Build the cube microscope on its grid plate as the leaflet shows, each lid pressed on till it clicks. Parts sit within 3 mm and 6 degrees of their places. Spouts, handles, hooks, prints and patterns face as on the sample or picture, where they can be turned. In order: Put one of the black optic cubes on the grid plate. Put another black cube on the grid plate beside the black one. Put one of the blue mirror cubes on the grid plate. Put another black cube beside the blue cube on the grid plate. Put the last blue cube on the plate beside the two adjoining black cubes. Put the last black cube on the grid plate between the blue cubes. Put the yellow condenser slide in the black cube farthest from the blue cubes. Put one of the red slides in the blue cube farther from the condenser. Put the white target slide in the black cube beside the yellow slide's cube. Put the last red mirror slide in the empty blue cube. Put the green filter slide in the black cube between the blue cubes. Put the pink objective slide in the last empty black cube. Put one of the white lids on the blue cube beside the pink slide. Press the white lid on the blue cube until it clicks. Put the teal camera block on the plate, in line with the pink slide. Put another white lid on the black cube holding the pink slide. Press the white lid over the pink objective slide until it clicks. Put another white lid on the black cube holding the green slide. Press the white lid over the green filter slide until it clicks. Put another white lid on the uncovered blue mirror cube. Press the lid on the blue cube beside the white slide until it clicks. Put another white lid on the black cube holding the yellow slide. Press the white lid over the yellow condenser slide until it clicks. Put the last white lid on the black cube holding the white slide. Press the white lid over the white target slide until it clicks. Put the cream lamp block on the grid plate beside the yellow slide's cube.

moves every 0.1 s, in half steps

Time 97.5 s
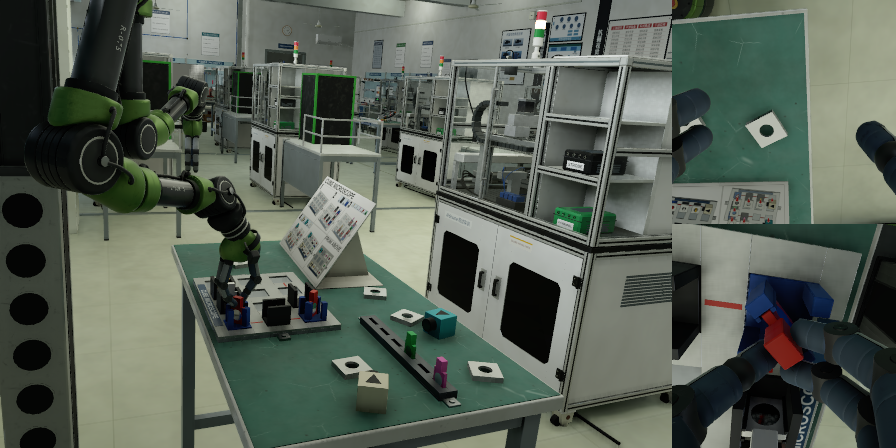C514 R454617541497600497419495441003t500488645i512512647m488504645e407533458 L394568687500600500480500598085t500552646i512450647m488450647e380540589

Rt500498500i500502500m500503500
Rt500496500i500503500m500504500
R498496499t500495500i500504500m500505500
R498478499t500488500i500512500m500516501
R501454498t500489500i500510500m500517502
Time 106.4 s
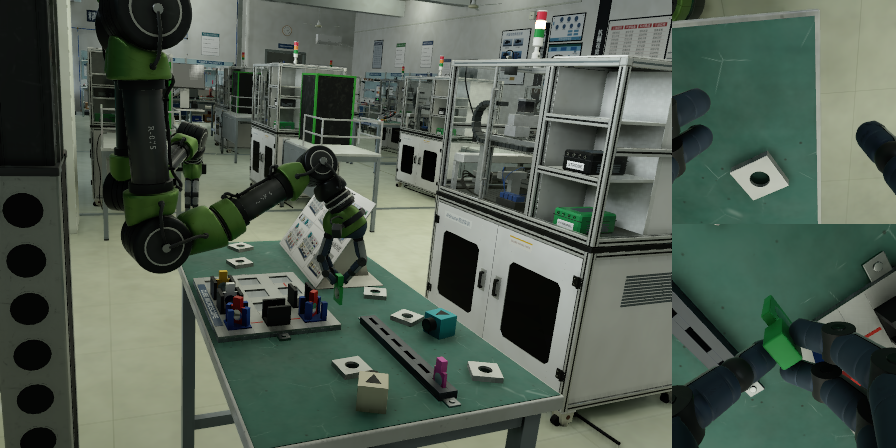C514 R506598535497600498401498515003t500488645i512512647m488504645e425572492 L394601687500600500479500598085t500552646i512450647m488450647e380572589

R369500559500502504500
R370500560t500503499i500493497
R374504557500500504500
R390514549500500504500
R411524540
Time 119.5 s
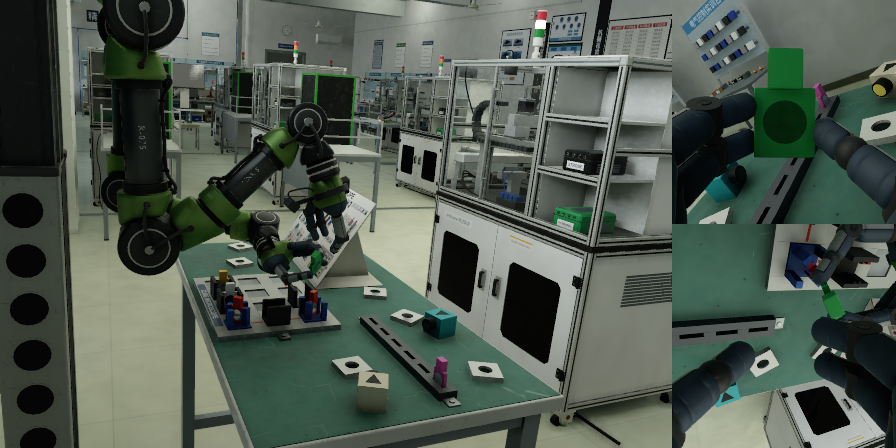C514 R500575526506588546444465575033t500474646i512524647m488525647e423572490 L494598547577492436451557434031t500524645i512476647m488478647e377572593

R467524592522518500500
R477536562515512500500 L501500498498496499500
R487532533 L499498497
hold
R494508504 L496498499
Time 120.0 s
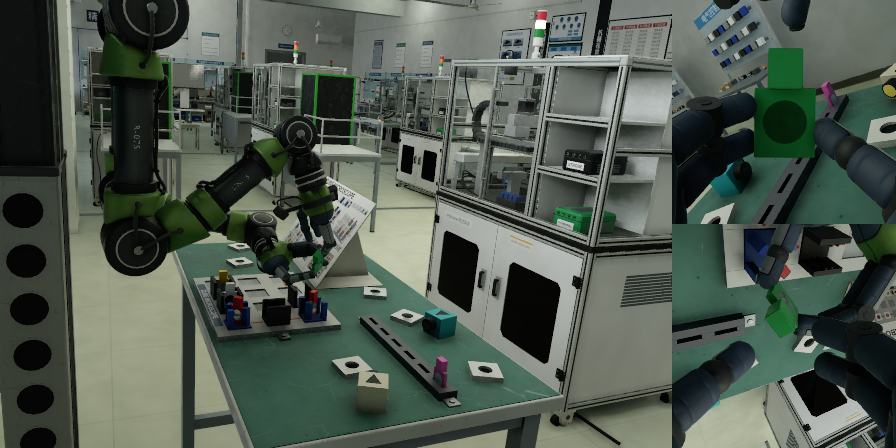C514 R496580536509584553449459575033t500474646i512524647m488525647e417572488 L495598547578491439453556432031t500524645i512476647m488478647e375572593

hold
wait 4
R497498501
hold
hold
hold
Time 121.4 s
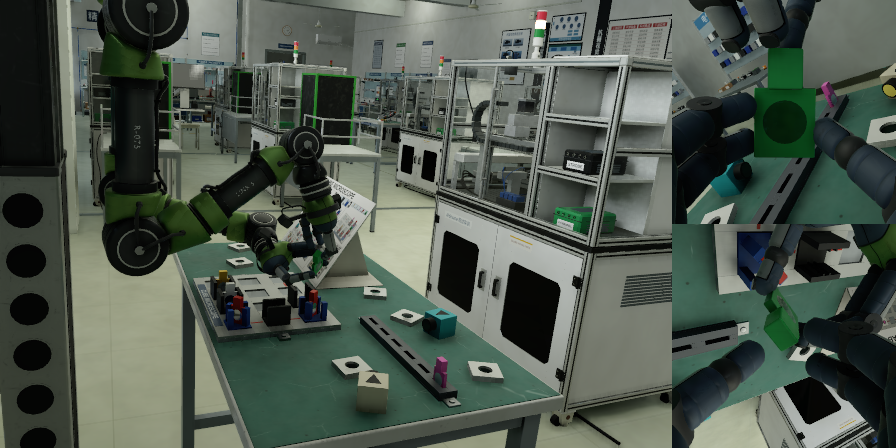C514 R497585539505583555447455572021t500481646i512519647m488519647e417572488 L495598547578491439453557432031t500524645i512476647m488478647e375572593

R499522513502498501500t500506500i500495500m500494500
Rt500506500i500495500m500494500
Rt500506500i500495500m500494500
Rt500506500i500495500m500494500
Rt500501500i500499500m500494500
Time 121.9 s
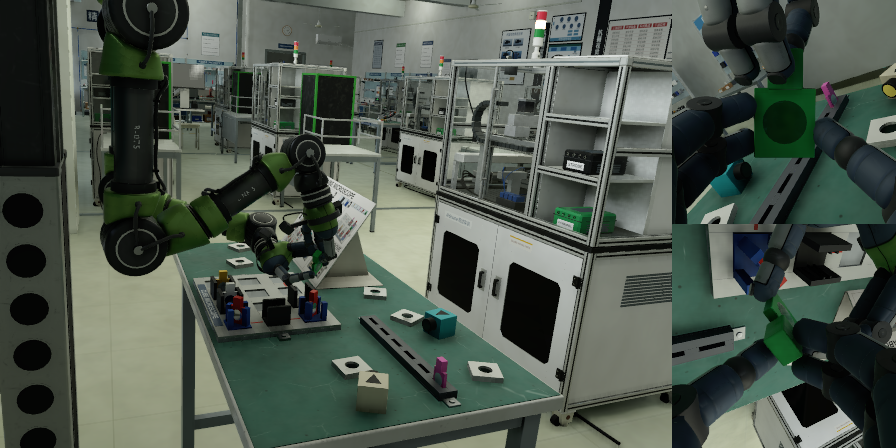C514 R498588541504583556447454571006t500489646i512514647m488510647e417572488 L495598547578491439453557432031t500524645i512476647m488478647e375572593

Rt500500499m500494499
Rt500505498i500496499m500498499 Li500507498
Rt500508497i500494498m500497498
hold
Ri500493498m500499499
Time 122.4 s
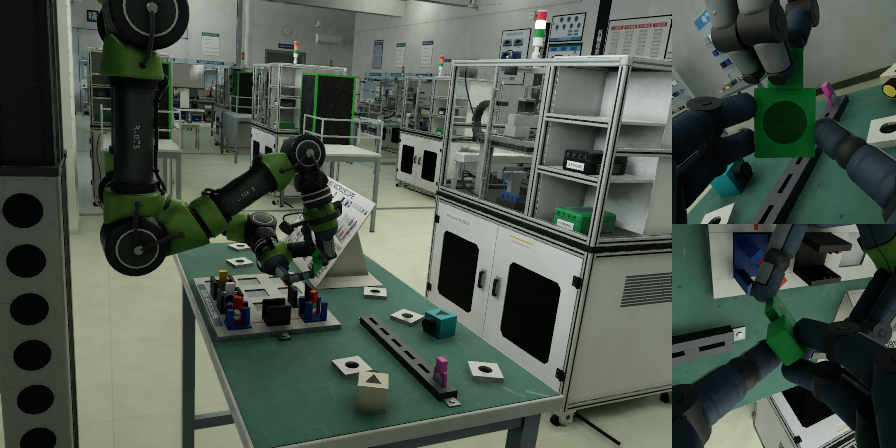C514 R497588541504583556447454571002t500491645i512514647m488505645e417572488 L495598547578491439453557432030t500525645i512476647m488478647e375572593

Ri500493497
Rt500505498
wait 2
Lt500497499i500503499m500503499
Lt500501500i500501500m500501500
Lt500502500i500499500m500498500
Lt500502500i500497500m500497500
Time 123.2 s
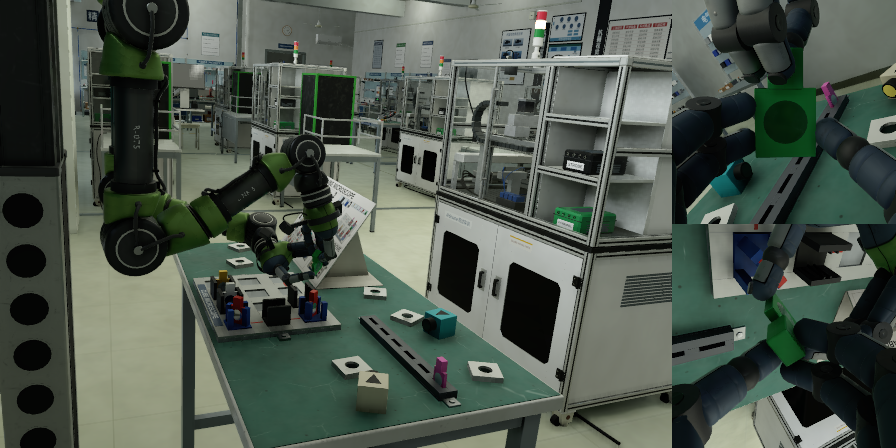C514 R498588541504583556447454571001t500491645i512514647m488504645e417572488 L495598547578491439453557432033t500526646i512475647m488477647e375572593

Lt500503500i500496500m500496500
Lt500507500i500492500m500491500
Lt500515500i500485500m500484500
Lt500522500i500479500m500477500
Li500482500m500481500
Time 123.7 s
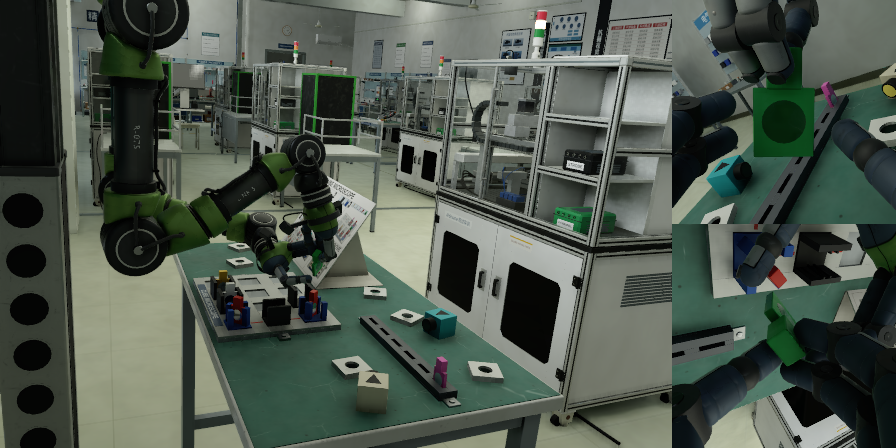C514 R498588541504583556447454571001t500491645i512514647m488504645e417572488 L495598547578491439453557432063t500541646i512461647m488462647e375572593

Lm500488499
Li500495499
hold
Lm500499500
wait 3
L495500502
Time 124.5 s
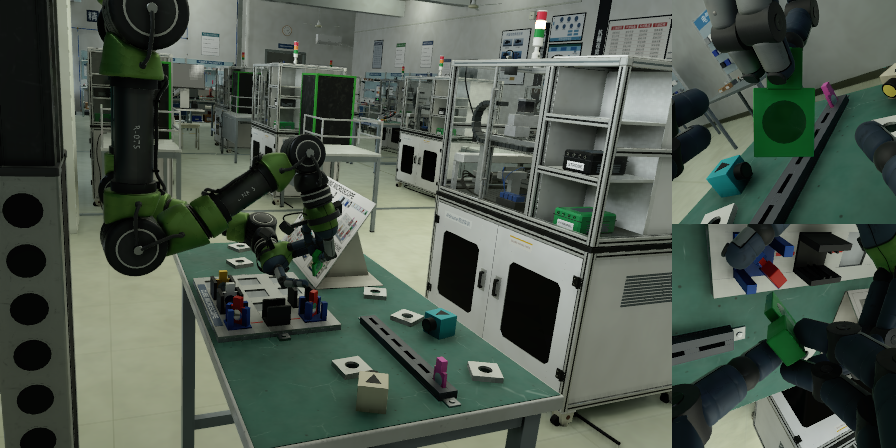C514 R498588541504583556447454571001t500491645i512514647m488504645e417572488 L495598547578491439453557432085t500551646i512449646m488449647e375572593

L489500506
L480500513
L473500519
L466500525
L460498529
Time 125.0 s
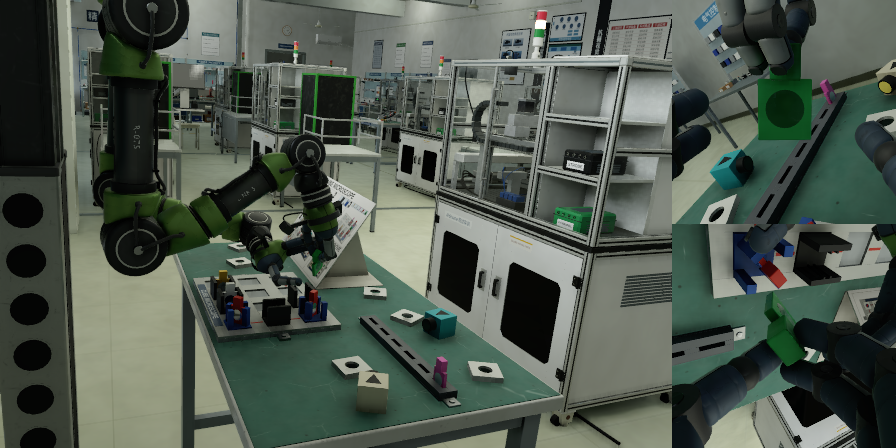C514 R498588541504583556447454571001t500491645i512514647m488504645e417572488 L490598551578491439453557432085t500551646i512449646m488449647e372572592

L470492533501498498500
L494480536502494494500
R490500504496494500500 L518464546502490490500
R474500511489484500500 L540448561501486486500
R454502518478468500500 L550432578502482484500
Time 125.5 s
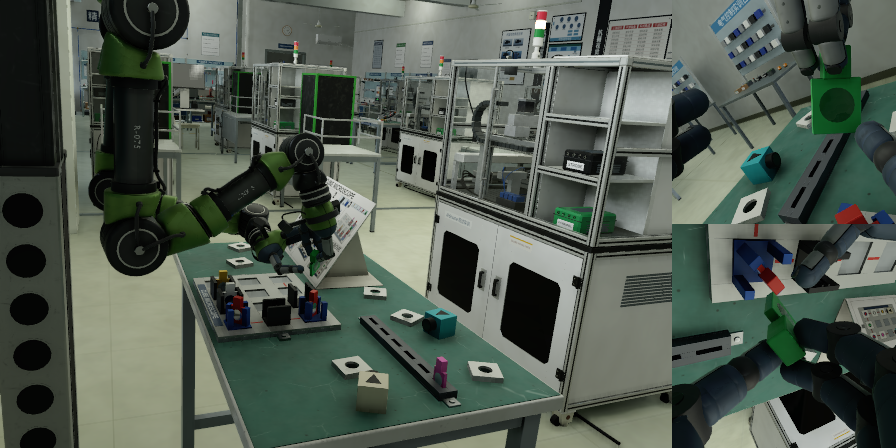C514 R495589542501585553443457570001t500491645i512514647m488504645e417572488 L492592560581488443460560430085t500551646i512449646m488449647e370572591

R438504525468450498500 L558418597504478480500
R432508529461438495500 L552422603514478475500
R432514529456432491500t500504499i500492497 L540442600535484473500
R436522526456428487500 L523474589554492472500
R441532524457428483500 L507506574572502475500
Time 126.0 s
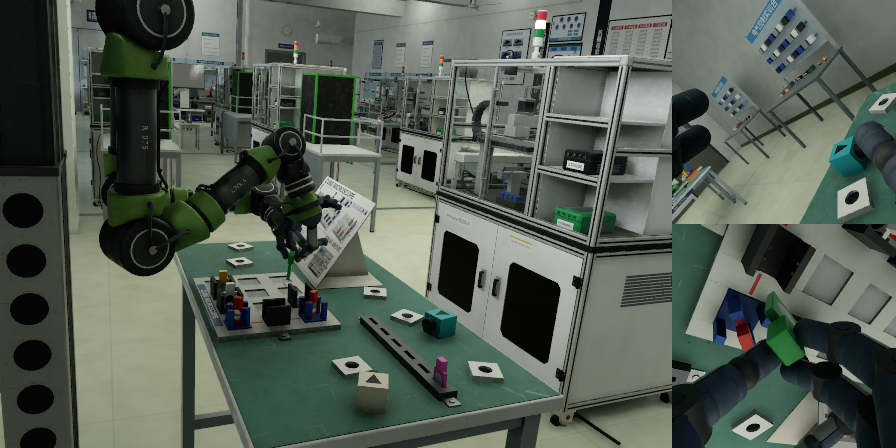C514 R482592547489596525415478548002t500491646i512514647m488504645e419572487 L501581580584484448479578441085t500551646i512449646m488449647e375572591

R449544520462430481500 L495534567583508481500
R459558516466436478500 L485552565587514487500
R470560512473448481500 L478562571588516494500
R483552506484464487500 L471568579588518501500
R490538503492480493500 L462570588587520509500
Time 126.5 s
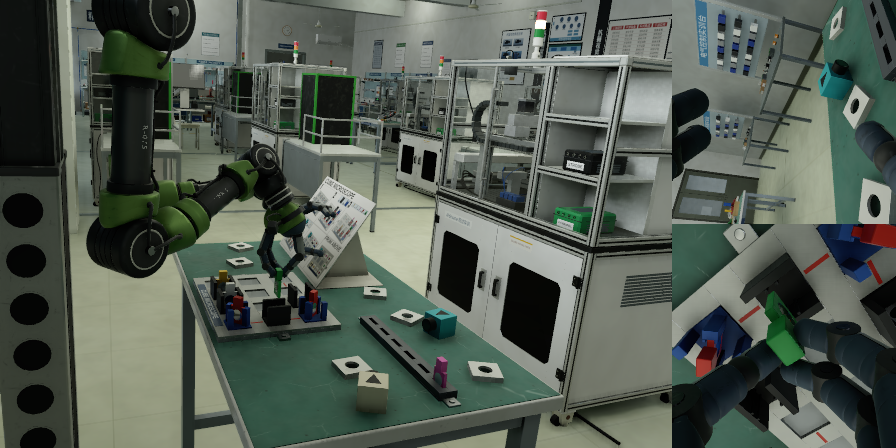C514 R476603549496600501401496515002t500491646i512514647m488505645e417572482 L497592594577513438482598499085t500551646i512449646m488449647e379572592

L454572598587522515500
L445570611586522522500
L435566620583522529500
L425556627579522534500
L417544633573520538500
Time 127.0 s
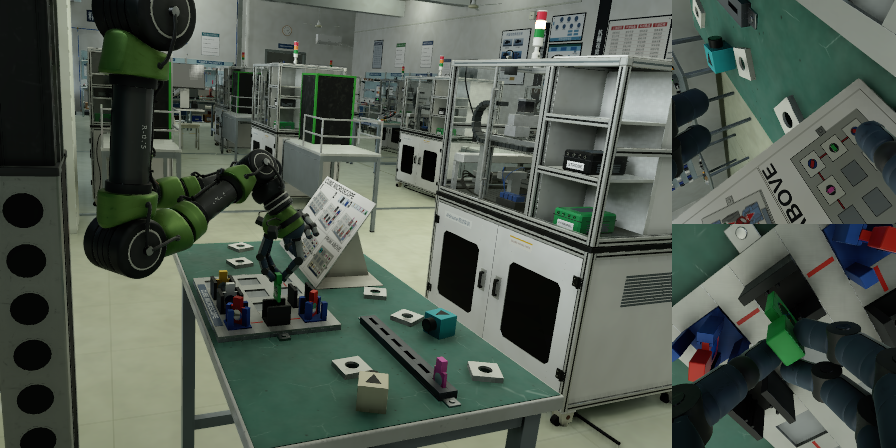C514 R476604549497600501401497513002t500491646i512514647m488505645e416572481 L485607617562559448472578556085t500551646i512449646m488449647e382572593

L408532633567516542500
L402520631561514546500
L397504629556510548500
L392492625551506551500
L388480619546502551500
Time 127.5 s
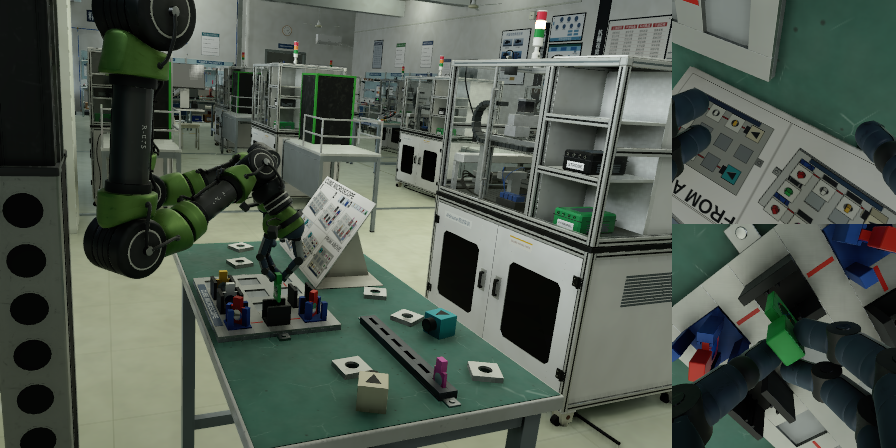C514 R476604549497600501401497513002t500491646i512514647m488505645e416572481 L464611645534591474459539583085t500551646i512449646m488449647e384572595

L387468610543500549500
L392460599535496546500
L400458583529494542500
L415458567523492533500
L432462550517492526500
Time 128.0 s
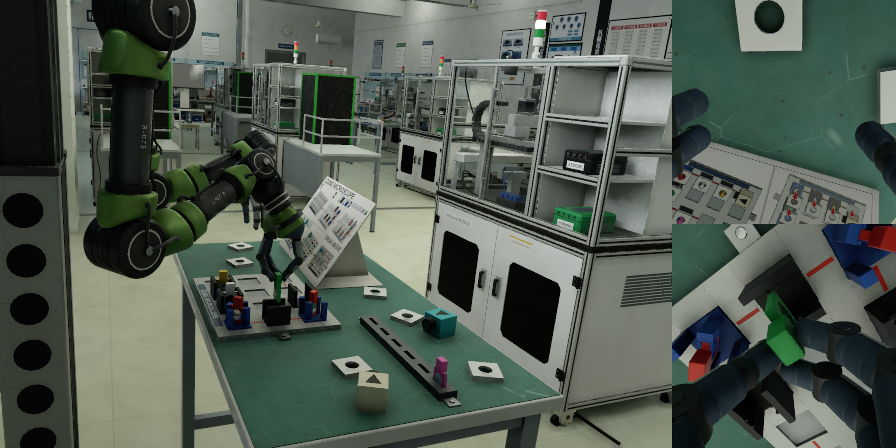C514 R476604549497600501401497513002t500491646i512514647m488505645e416572481 L444603664506600496450507586085t500551646i512449646m488449647e386572597

L454472535512492518500
L473482519
hold
hold
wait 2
R497502497500502500500
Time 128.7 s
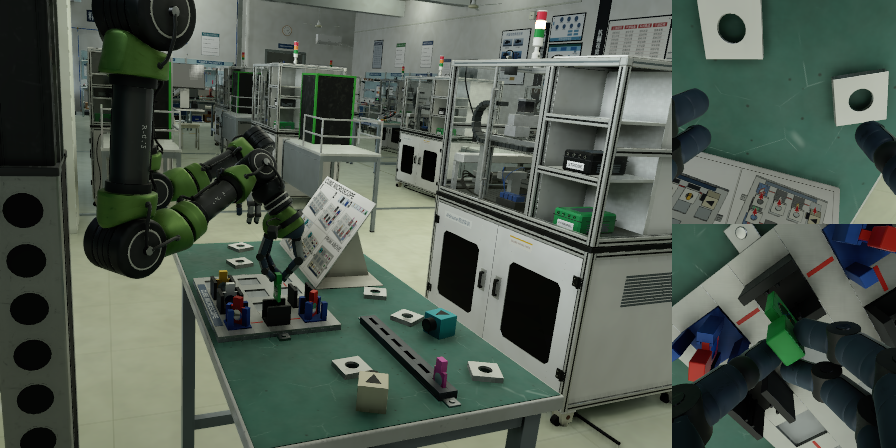C514 R476604549497600501401497513002t500491646i512514647m488505645e416572481 L439601667500600500447500585085t500551646i512449646m488449647e387572598

R497504497501502498500
R497506497
R499506497501502498500
R499510497
R499514497
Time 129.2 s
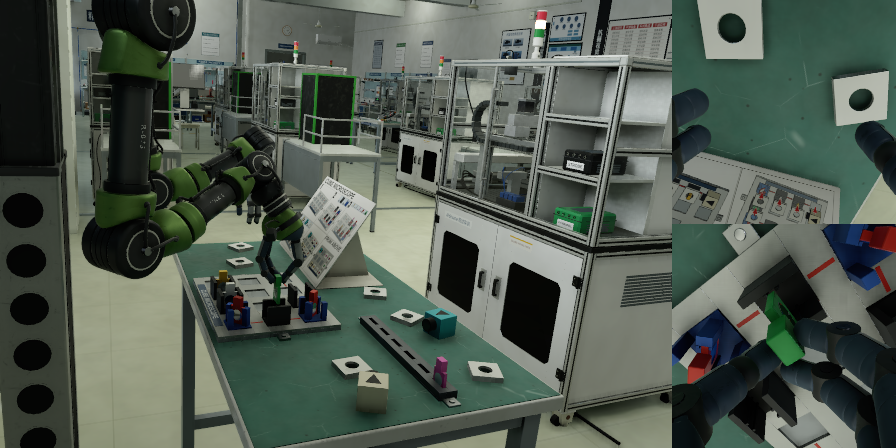C514 R476606549498600501401498514002t500491646i512514647m488505645e415571480 L439601667500600500447500585085t500551646i512449646m488449647e387572598

hold
hold
R500502500
hold
hold
hold
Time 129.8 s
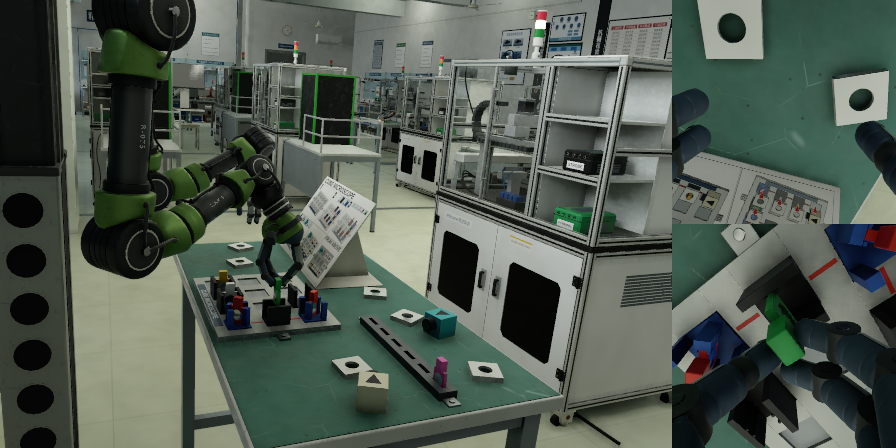C514 R476607549498600501401498515002t500491646i512514647m488505645e415571480 L439601667500600500447500585085t500551646i512449646m488449647e387572598

R498508499
R499520497
R497534497
R499540497
R498540499
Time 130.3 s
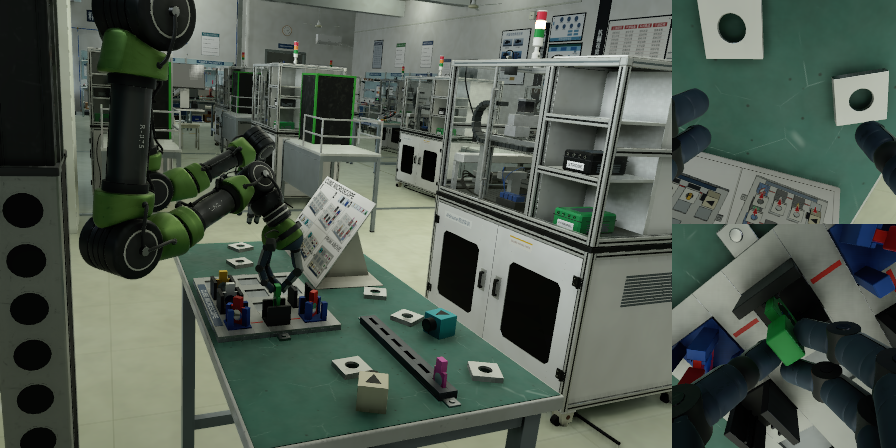C514 R476612549498600501401498515002t500491646i512514647m488505645e415571479 L439601667500600500447500585085t500551646i512449646m488449647e387572598

R498534499
R498522499
hold
hold
hold
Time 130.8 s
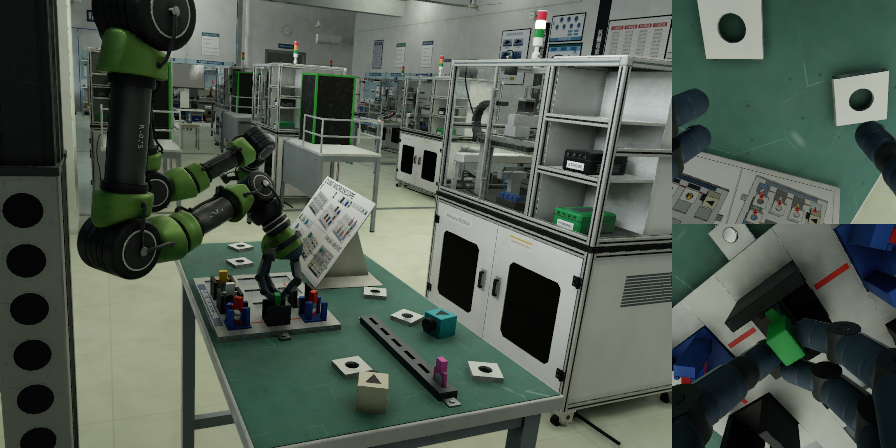C514 R476616549498600501401498515002t500491646i512514647m488505645e414571478 L439601667500600500447500585085t500551646i512449646m488449647e387572598

hold
R499498497t500502499i500496498
Rt500499500i500499500
Rt500498500i500502500m500502500
Rt500497500i500503500m500503500
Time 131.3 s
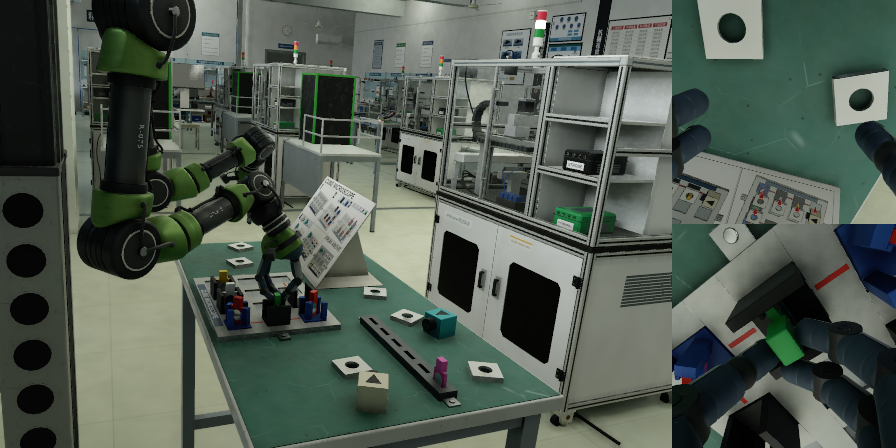C514 R476616549498600501401498515004t500489646i512515647m488505645e414571478 L439601667500600500447500585085t500551646i512449646m488449647e387572598

R498498499t500496500i500504500m500505500
R498494499t500491500i500507500m500510501
R498476499t500484500i500514500m500518502
R504458495502502501500t500485499m500518501
R526448478500510500500i500507500m500514501
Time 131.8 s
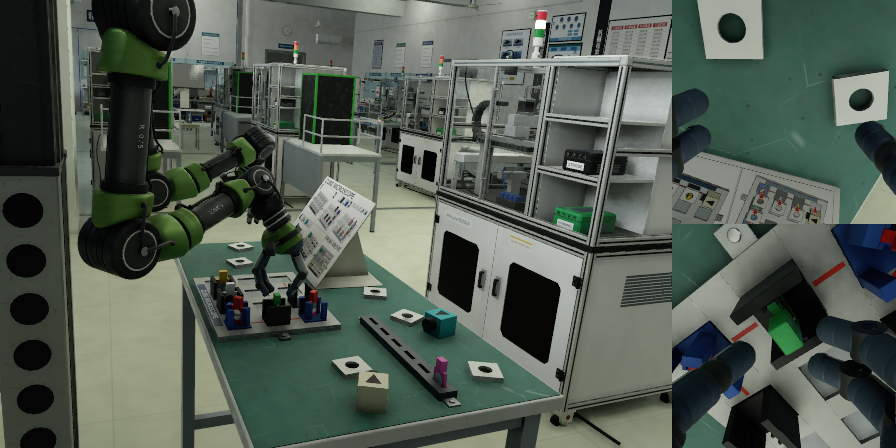C514 R476612549498600501401498515036t500473646i512529647m488523646e415571478 L439601667500600500447500585085t500551646i512449646m488449647e387572598

R555450455500522500500
R588464432500536500500t500499500
R611480415501550498500
R627492404498560499500
R633496398498570499500
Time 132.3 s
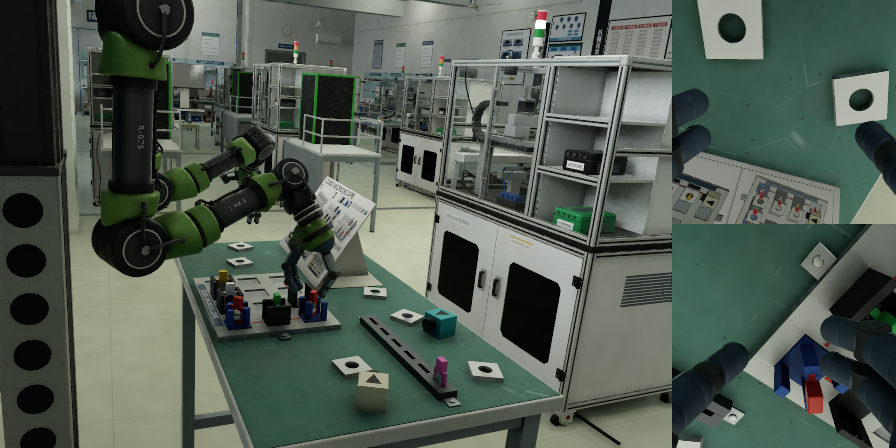C514 R495607534498600502410497543041t500471645i512529647m488528647e416572485 L439601667500600500447500585085t500551646i512449646m488449647e387572598

R637498395496576499500
R637498393496580499500
R637500393496582499500
R637498393496584499500
R637498393496582499500
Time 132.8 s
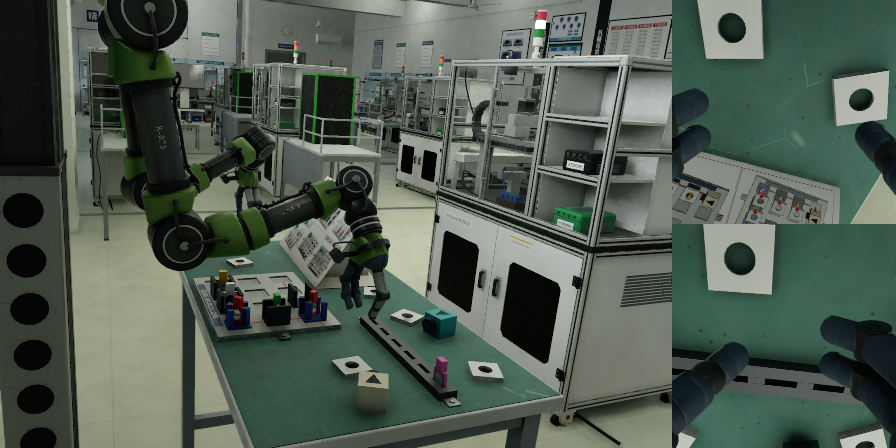C514 R523607514499600502447498585041t500471645i512529647m488528647e434571496 L439601667500600500447500585085t500551646i512449646m488449647e387572598

R637498395496580499500
R634498396496574499500
R631498399496566499500
R616502409498554499500
R598508421498542499500
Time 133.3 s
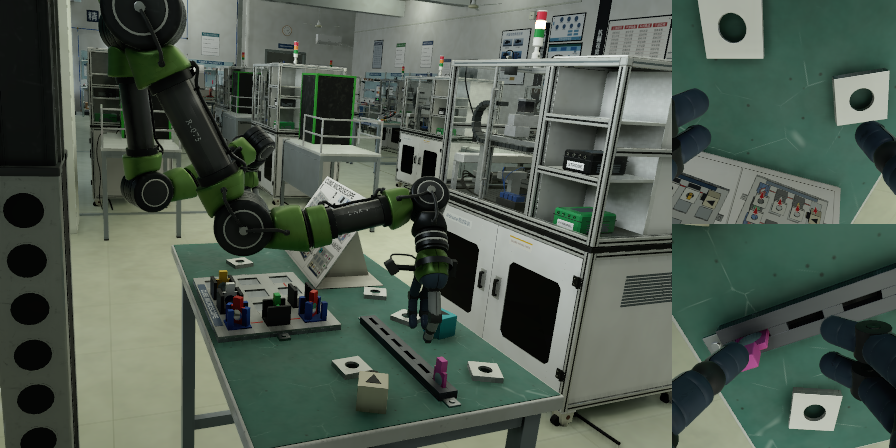C514 R550607494499600501491499600041t500471645i512529647m488528647e462563497 L439601667500600500447500585085t500551646i512449646m488449647e387572598

R571522442498530499500
R545532462498520499500
R523528481
hold
hold
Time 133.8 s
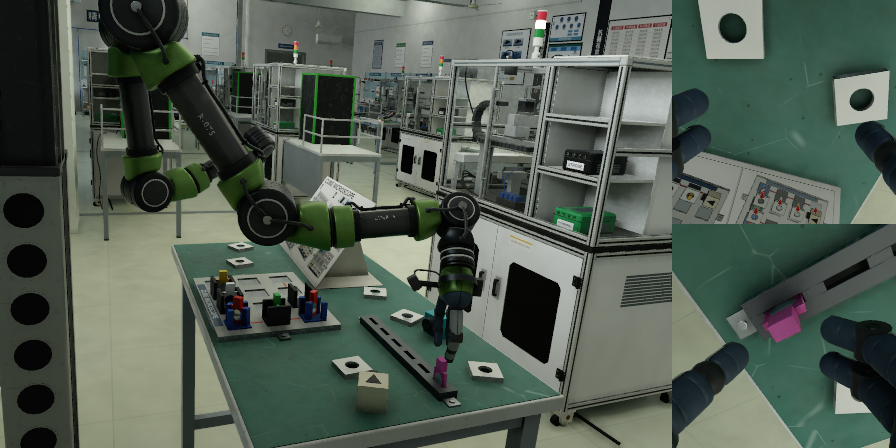C514 R558612488499600500502500600041t500471645i512529647m488528647e473557496 L439601667500600500447500585085t500551646i512449646m488449647e387572598

hold
hold
R498510499501500498500t500504500i500495499m500495499
R498522499t500505500i500494499m500494499
R496532499i500494500m500495500
R496534499t500505500i500495500m500496500
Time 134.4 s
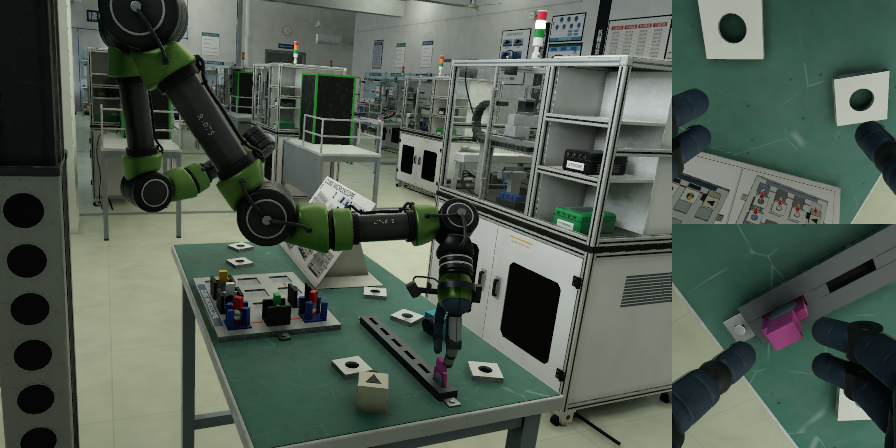C514 R558616488500600500502500600031t500475645i512524647m488523646e472557496 L439601667500600500447500585085t500551646i512449646m488449647e387572598

R498530499t500504500i500495500m500496500
R498522499t500504500i500495500m500495500
R498512499t500504500i500495500m500496500
Rt500504500i500495500m500496500
Rt500504500i500495500m500496500
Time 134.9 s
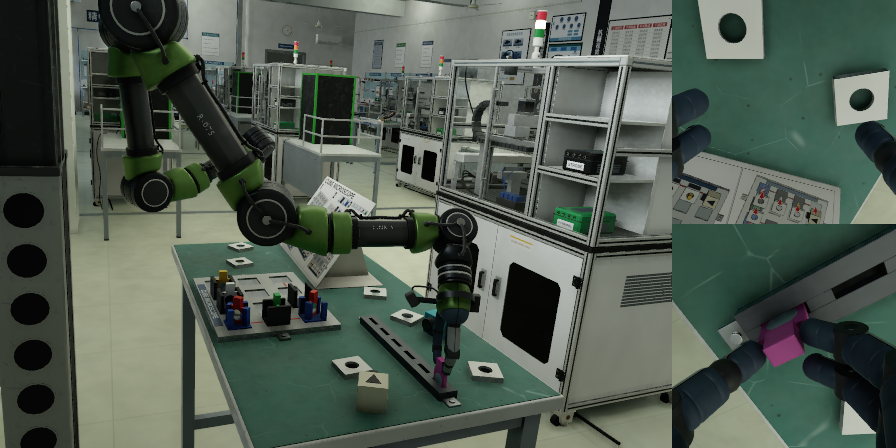C514 R558620488500600500502500600019t500481645i512517647m488517646e472557496 L439601667500600500447500585085t500551646i512449646m488449647e387572598

Rt500504500i500495500m500496500
Rt500504500i500495500m500496500
Rt500499500i500500499m500496500
Rt500499500i500500499m500496500
Rm500496500
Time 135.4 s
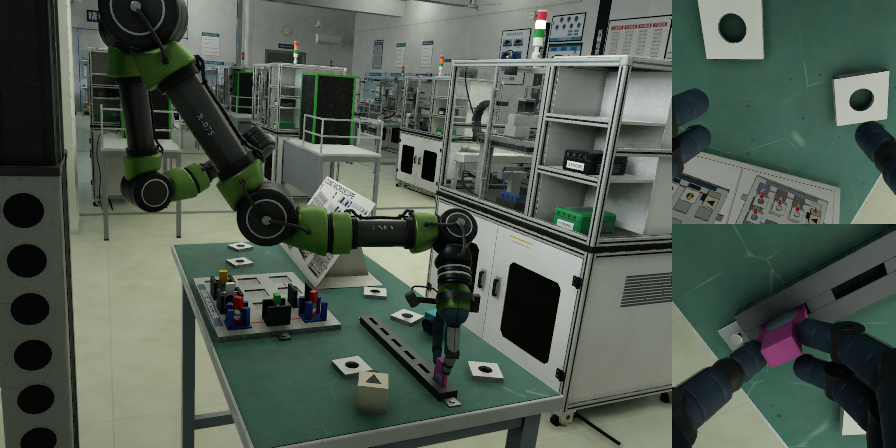C514 R558620488500600500502500600015t500482646i512516647m488512646e472557496 L439601667500600500447500585085t500551646i512449646m488449647e387572598

Rm500496500
Rm500496500
Rm500495500
Rm500495500
Rt500503499i500498499m500500499
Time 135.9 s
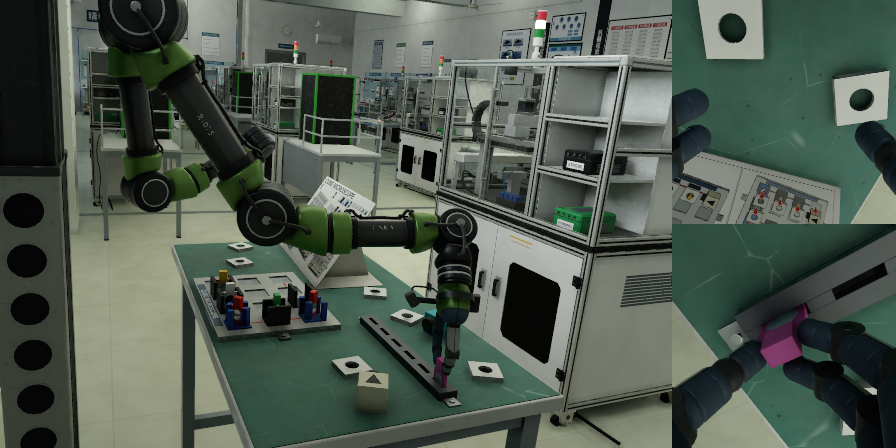C514 R558620488500600500502500600011t500482646i512516646m488506647e472557496 L439601667500600500447500585085t500551646i512449646m488449647e387572598

Rt500506498i500496499m500499499
R498496499m500499499
R497478501i500495499
R497456503499498497500
R492428510501492498500i500494498
